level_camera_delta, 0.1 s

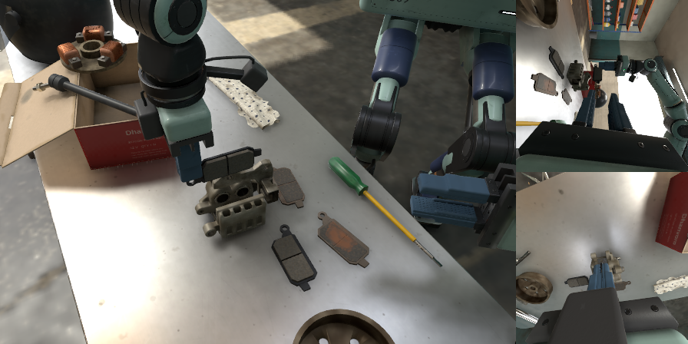R -85 396 368, 1 100 0, -39 0 92, 3. L 211 389 319, -98 1 20, 2 -99 15, 26. Camera 529, 1 74 67, 100 -1 0

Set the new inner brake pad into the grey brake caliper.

R500500500500500500497 L500500501518501498500
